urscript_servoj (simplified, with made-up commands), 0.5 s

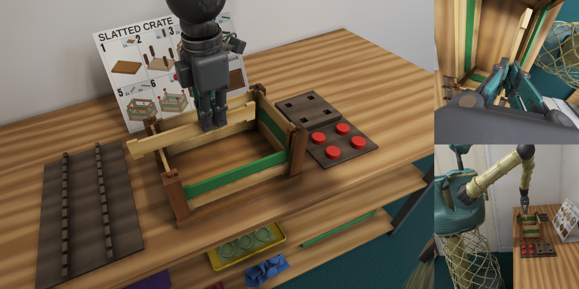R joints 127 22 40 125 105 46 7, 569 -57 1015, 1 0 -100, -97 26 -1, 6. Torso joints 754. Base. Camera 213 162 1361, 60 -37 -71, -60 -79 -9
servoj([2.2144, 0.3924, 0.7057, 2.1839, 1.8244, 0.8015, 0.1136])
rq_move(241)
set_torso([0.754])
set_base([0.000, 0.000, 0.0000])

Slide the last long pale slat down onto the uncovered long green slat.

servoj([2.2846, 0.4474, 0.6219, 2.3558, 1.7179, 0.7497, 0.2171])
rq_move(254)
set_base([0.000, 0.000, 0.0001])
